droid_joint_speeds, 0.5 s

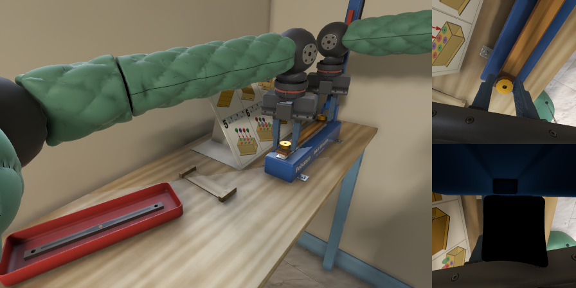R joints 101 32 -105 76 101 -84 78, 947 -197 87, 0 0 -100, -59 -81 0, 32. L joints 91 24 -87 93 91 -93 33, 803 -25 87, 0 0 -100, -58 -81 0, 32. Torso joints 456. Camera 304 197 369, 88 -10 -47, -13 -99 -5

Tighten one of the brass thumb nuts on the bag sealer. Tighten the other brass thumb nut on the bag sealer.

[0.00, 0.00, 0.01, 0.00, 0.00, -0.01, -0.46, 0.81, 0.01, 0.01, 0.00, 0.01, 0.01, 0.01, 0.47, 0.79, -0.007]
